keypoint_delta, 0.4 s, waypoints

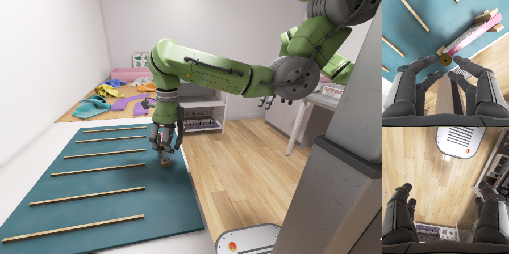R 386 234 738, 0 100 0, -89 0 -46, 126, tips 18 -74 147, 18 74 147, -18 74 147, -18 -74 147. L -61 288 452, 0 100 0, 47 0 88, 30, tips 19 23 146, 18 -23 146, -18 -11 147, -18 13 146. Base. Camera 370, 1 44 90, 100 -2 0

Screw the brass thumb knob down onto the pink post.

R500500500 L501499502497500506503500494t499501500i500499501m500488500r500510500 B500500500
